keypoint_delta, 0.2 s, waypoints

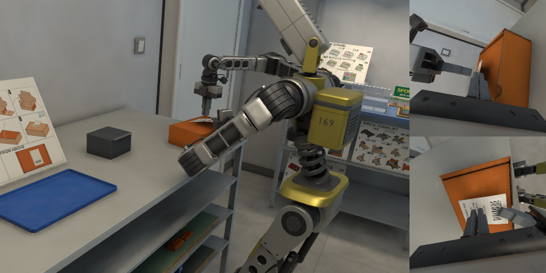R 45 419 1606, -1 100 1, 82 2 -57, 4. L 85 437 1560, -39 15 91, 14 98 -10, 0. Base. Camera 540, 3 31 95, 100 -10 0

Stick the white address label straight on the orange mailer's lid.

R493521496500501500507499494 L503511500499492500501500499 B500500499
